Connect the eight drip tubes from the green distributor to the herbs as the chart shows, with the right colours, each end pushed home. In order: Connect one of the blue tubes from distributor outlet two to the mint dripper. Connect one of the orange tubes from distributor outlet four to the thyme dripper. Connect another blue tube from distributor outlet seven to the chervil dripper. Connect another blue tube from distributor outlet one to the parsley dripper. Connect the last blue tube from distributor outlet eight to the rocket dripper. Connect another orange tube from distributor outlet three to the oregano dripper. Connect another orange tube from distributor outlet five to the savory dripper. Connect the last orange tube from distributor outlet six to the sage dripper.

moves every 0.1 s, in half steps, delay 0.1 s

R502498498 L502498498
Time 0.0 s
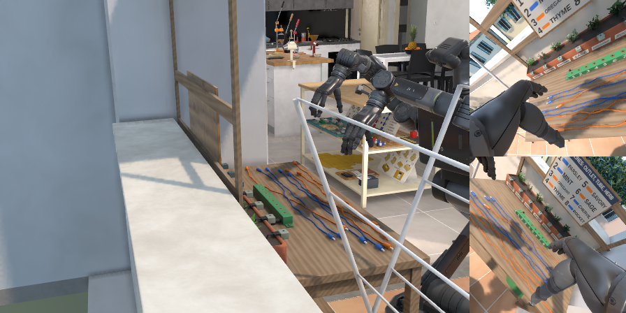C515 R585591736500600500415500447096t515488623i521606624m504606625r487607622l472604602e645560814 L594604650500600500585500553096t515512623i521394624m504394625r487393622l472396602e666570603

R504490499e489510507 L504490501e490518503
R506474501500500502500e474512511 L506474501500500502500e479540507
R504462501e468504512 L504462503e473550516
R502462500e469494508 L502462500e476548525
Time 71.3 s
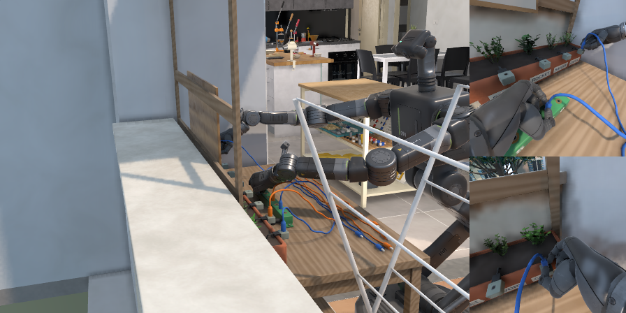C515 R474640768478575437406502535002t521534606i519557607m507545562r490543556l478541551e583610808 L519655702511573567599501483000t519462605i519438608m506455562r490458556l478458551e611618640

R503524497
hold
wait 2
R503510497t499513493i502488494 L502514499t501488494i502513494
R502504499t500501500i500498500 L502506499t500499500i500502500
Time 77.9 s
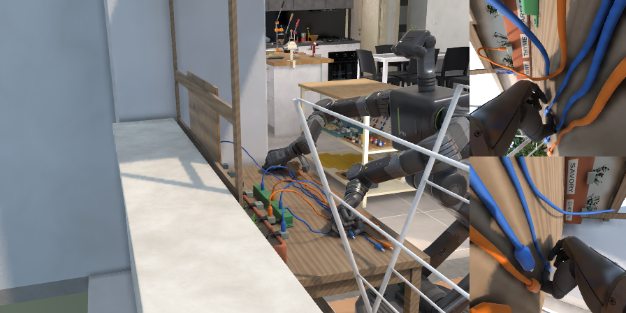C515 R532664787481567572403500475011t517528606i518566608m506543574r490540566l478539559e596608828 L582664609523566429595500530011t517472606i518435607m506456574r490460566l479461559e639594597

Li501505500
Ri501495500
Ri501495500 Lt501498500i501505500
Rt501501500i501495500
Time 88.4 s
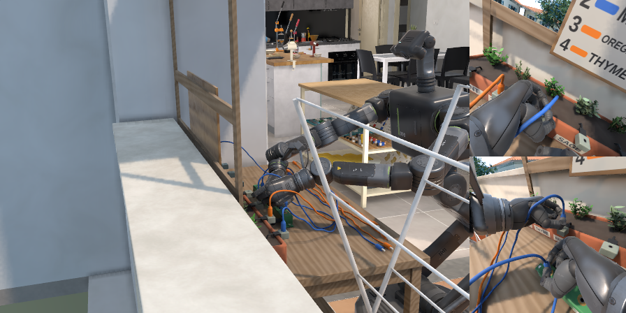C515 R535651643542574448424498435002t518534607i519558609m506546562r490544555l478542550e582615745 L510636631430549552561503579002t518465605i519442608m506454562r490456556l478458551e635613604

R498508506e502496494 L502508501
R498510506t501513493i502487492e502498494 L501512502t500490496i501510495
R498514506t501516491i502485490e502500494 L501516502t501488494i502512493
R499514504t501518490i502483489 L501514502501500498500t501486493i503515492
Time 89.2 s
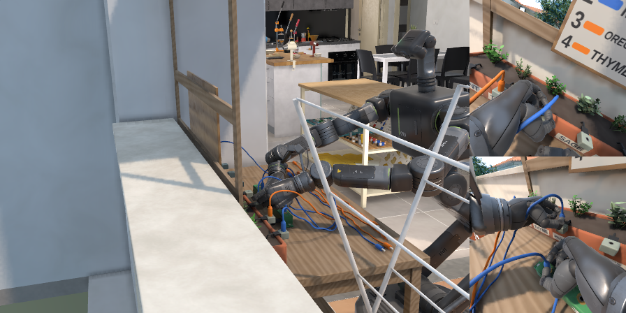C515 R534653643542574448424497435002t519534607i519558609m506546562r490544555l478542550e582614744 L510638631430549552561503579001t518464605i519442608m506454562r490456556l478458551e634614604

Li504521485
hold
R500510506 L502510501
R500514506 L502516501
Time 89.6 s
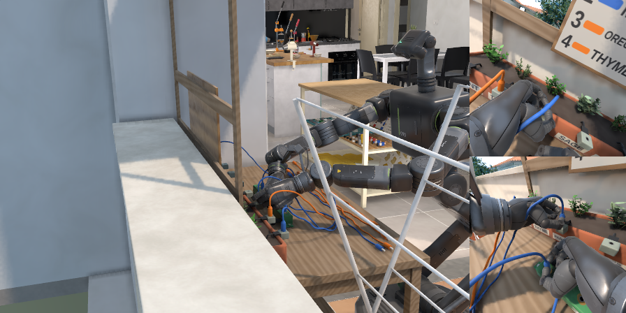C515 R534653643542574448424497435002t519534607i518558609m506546562r490544555l478542550e582614744 L510638631430549552561503579001t518464605i519442608m506454562r490456556l478458551e634615604

R500520508 L502520499
R500524506e502504499 L502524499
R500528506e501502498 L502528499
R500530506e501504498 L502532499
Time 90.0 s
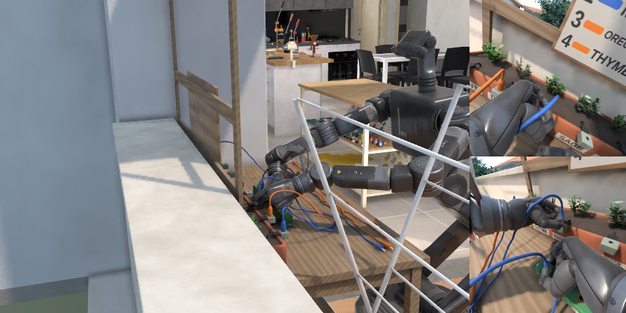C515 R534654643542574447424497435002t520534607i518558608m506546562r490544555l478542550e582614744 L510638631430548553561503579001t519464605i519442608m506454562r490456556l478458551e634615605

R500530506e502508499 L502528499
R500524506e502506501
Re502506501
L502526499
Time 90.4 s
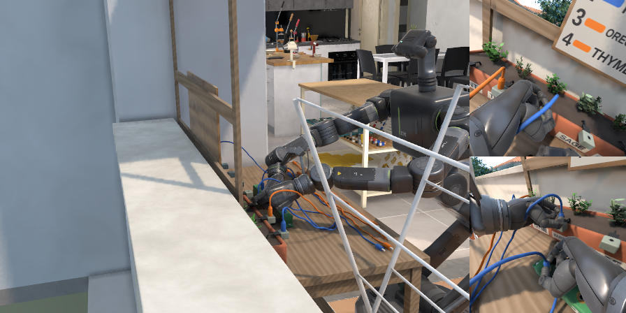C515 R534655643542574447424497435002t520534607i518558608m506546562r490544555l478542550e582613744 L510639631430548553561504579000t519464605i519442608m506454562r490456556l478458551e634616605

hold
hold
R501514504t500522486i504480486m500499501r500499501l500499501 L502516501t501489495i502512494
R501506502t499512494i502490493m500499505r500500503l501498503 L501508502t499500500i500501500
R501502502t497499499i499503498m500498509r500498505l501497505 L501502504t499501500i499499500
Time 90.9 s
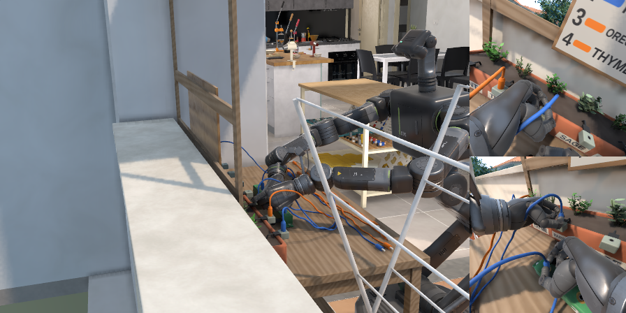C515 R534655643542574447424497435002t521534607i519558608m506545562r490543556l478542550e582613744 L510640631430548552561503579001t520464605i520442608m506454562r490456556l478458551e634616605

R501498502t497494500i499508500m500500508r500498505l501498508 L501496504t499502500i499499500
R498490506t497493500i499509500m500500506r500499504 L503488503t500502501i500499500
R500478508t497494501i499506501m500499503 L509480498t500501500i500501500
R499470510505502504500t498497500i500501500m500500502r500500502e489474511 L511474497493502496500t500506500i499494499m500501502r500501501l500501501
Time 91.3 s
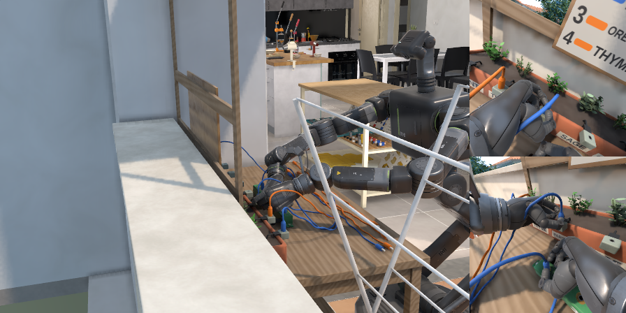C515 R533655643542574448424498435010t518529606i518565608m506544572r490541562l479539558e581613745 L510640631431549552561502579004t519466605i519439608m506454562r490456556l478458551e635615604

R500464508512504508500m500500501r500500502e488458507 L514474494486504492500t499511501i498487498m500502506r500502505
R497448510520506510500r500500502e487440503 L519468491477506485500t496515502i497483499m500502507r500501504l501502505
R496432515525506513500t500501500e487426501 L529464483470508479500t496517508i497484506m500501507r500502506l501501503
R495414528527506514500t501502500r500499501e487412509 L546458477467508477500t495522514i498486513m500500506r500500504l501501505
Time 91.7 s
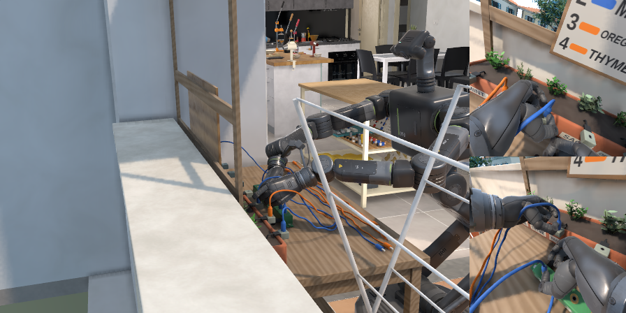C515 R532648645538580453422500437014t516526606i518566608m506543574r490541564l479539559e578605747 L513635629434557549563506577021t517477606i517427607m506457568r490458560l478459553e636609602

R494406544529506514500r500499501 L560462471467508477500t497516511r500500502l500501504
R502422567529508514500 L568474471467510477500t499506505r500500502l500501504
R509444588529508516500 L571486469467510477500t499497501l500500502
R515474604529506514500 L572496470467508477500t501496499e540466476
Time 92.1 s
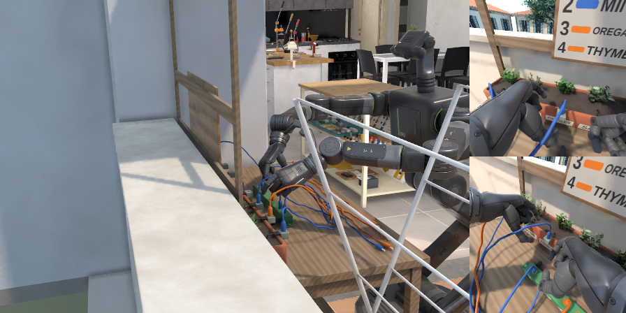C515 R531632653527591469419504441012t517528606i518566608m506543574r490540565l479539559e575586753 L524629623448577537569513571048t513498620i515413620m506457574r490459564l478461558e641598596

R518494611529506514500 L572502470468508479500t502497499r500501501e537470479
R523508612529506514500 L572506470469510477500
R524512610529506514500e506456568 L575508469467510477500t501500500r500501501
R524514610530506512500 L574506470467508477500
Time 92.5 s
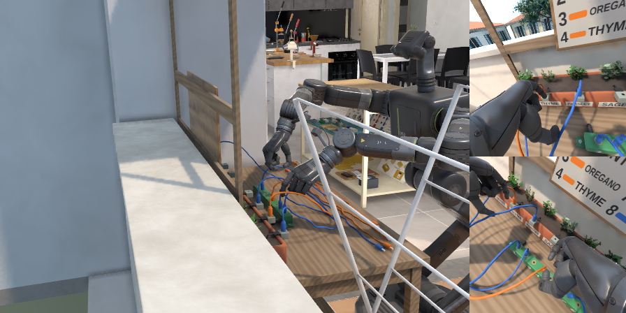C515 R534629675515598486415506447012t517528606i518566608m506543574r490540566l479539559e575575770 L539630615462590521575517564043t515493619i515413620m506457574r490460565l478461559e650592591

R524512610530506512500 L572506470467508477500
R524512610529506514500 L572506472469508477500
R522512610531508515500e516470548 L572506470469508477500
R524514608531508515500e517472544 L574506471467508477500
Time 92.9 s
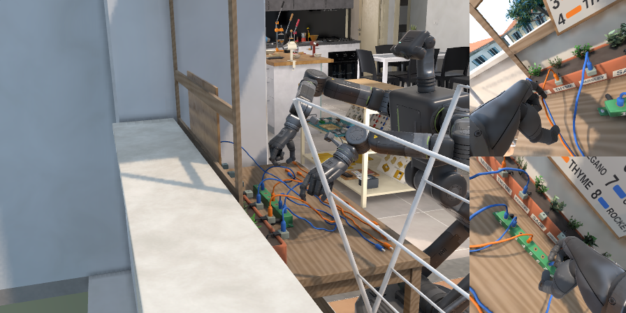C515 R538632698505600506412507453012t517528606i518566608m506543574r490540566l479539559e577568783 L555632608478598500582518555043t515493619i515413620m506457574r490460566l478461559e658590588

R524512608532506513500e518474546 L574508471467510477500
R522514608530506512500e517486546 L572510472466510478500
R522514610529508514500e518486542 L572514472467508477500
R522520608529508514500e516492540 L569522473469508477500
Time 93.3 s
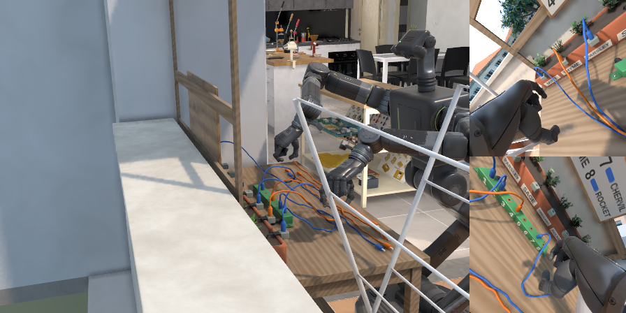C515 R542634721495596527409507459012t517528606i518566608m506543574r490540566l479539559e581562794 L570633601493597478588517545043t515493619i515413620m506457574r490460566l478461559e666588585

R521522607531506515500e515496537 L566526472469508477500
R522534603532506513500e507518537 L563538474467508477500
R520544601532508513500e499542535 L561544475467508477500
R517558592529508514500e492562531 L553550479466508478500
